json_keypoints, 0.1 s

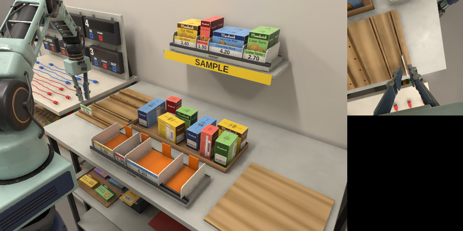R 484 433 111, -2 -1 -100, -100 0 2, 22. Base. Camera -111 -559 665, 67 52 -52, 61 -79 -1
{"arm": {"points": [487.0, 433.7, 231.2, 505.5, 432.7, 110.8, 463.5, 432.9, 111.6]}, "base": [0.0, 0.0, 0.000]}

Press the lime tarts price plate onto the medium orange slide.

{"arm": {"points": [489.3, 438.3, 216.2, 508.6, 438.3, 95.9, 466.6, 438.5, 96.5]}, "base": [0.0, 0.2, 0.000]}
